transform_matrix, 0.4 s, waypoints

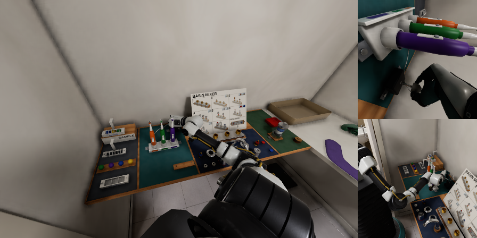R 541 -478 79, 70 -47 -54, 57 82 4, 10, tips 15 28 124, 16 62 125, 7 45 63, -10 42 56, -22 42 51. Base. Head -44 39. Camera 63 -65 636, 55 -54 -64, -69 -72 1
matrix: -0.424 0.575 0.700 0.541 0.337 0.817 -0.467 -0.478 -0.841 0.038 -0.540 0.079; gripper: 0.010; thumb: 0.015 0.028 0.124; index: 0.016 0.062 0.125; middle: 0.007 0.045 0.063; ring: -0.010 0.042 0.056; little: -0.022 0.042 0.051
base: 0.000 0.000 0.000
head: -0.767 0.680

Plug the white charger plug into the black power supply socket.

matrix: -0.382 0.573 0.725 0.538 0.314 0.818 -0.482 -0.476 -0.869 0.043 -0.493 0.069; gripper: 0.000; thumb: 0.017 0.045 0.119; index: 0.018 0.046 0.120; middle: 0.007 0.044 0.063; ring: -0.011 0.042 0.056
head: -0.765 0.680
